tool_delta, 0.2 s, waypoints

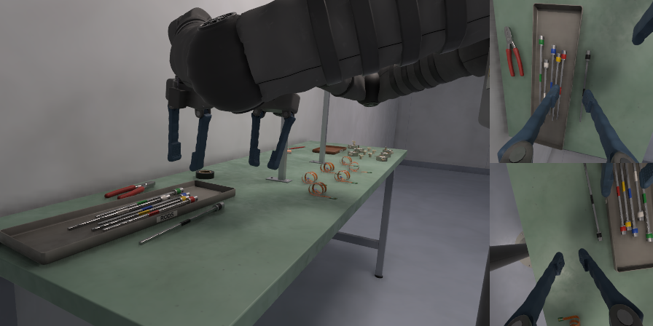R 49 140 788, -16 96 -22, -84 -1 55, 32. L -122 133 746, -9 98 17, 80 18 -57, 50. Camera 1067, 1 18 98, 100 -4 0

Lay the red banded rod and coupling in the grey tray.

done
